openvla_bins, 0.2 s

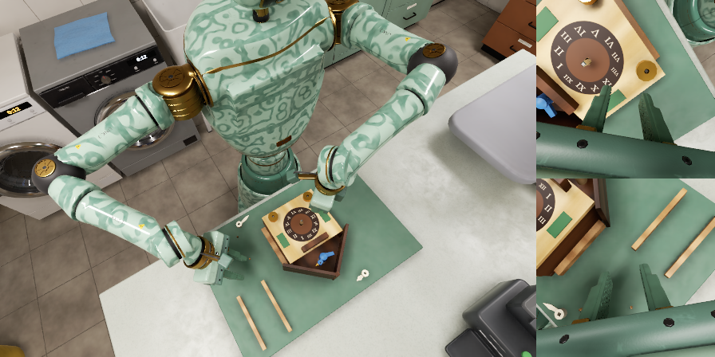R -72 225 689, 58 45 68, -11 87 -48, 36. L 135 63 738, -3 43 90, 35 -84 41, 36. Base. Camera 808, -7 -47 -88

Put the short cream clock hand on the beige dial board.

122 99 144 124 96 94 84 144 148 115 129 91 99 84 128 128 128
